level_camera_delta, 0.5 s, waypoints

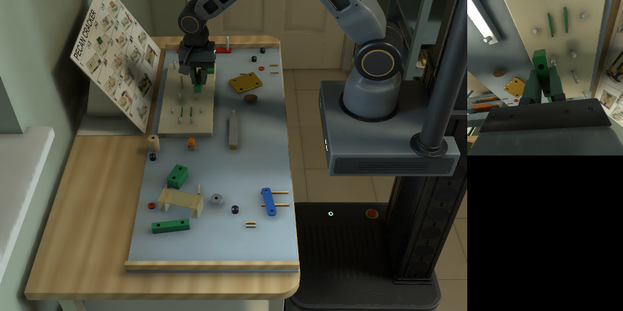R -116 913 1253, 1 100 -1, -100 1 9, 17. Base. Camera 1025, -2 70 72, 100 2 0

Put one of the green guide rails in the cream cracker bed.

R489507529501491501483 B500500500
